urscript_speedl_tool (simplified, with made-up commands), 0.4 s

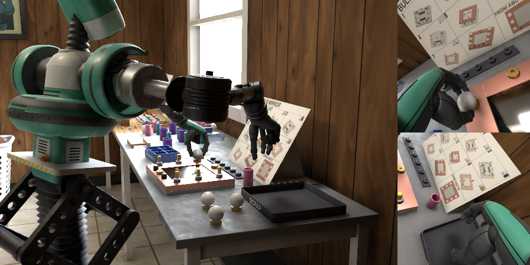R 186 311 1288, 0 100 1, 55 -1 83, 61, tips 15 9 125, 24 85 125, 6 85 125, -10 40 66, -22 39 59. L -7 389 1620, 2 100 0, -88 1 -48, 32, tips 15 -22 124, 24 -69 125, 6 -68 124, -10 -43 56, -22 -42 51. Base. Camera 1222, 0 19 98, 100 1 0

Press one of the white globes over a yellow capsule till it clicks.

right: speedl(in_tool([0.000, 0.000, 0.000, 0.00, 0.00, 0.00]), a=5)
right: rq_move(93)
right: set_thumb([0.000, 0.000, 0.000])
right: set_index([0.000, 0.000, 0.000])
right: set_middle([0.000, 0.000, 0.000])
right: set_ring([0.000, 0.000, 0.000])
right: set_little([0.000, 0.000, 0.000])
left: speedl(in_tool([0.000, 0.001, -0.001, 0.00, 0.00, 0.00]), a=5)
left: rq_move(211)
left: set_thumb([0.000, 0.000, 0.000])
left: set_index([0.000, 0.000, 0.000])
left: set_middle([0.000, 0.000, 0.000])
left: set_ring([0.000, 0.000, 0.000])
left: set_little([0.000, 0.000, 0.000])
set_base([0.000, 0.000, 0.000])
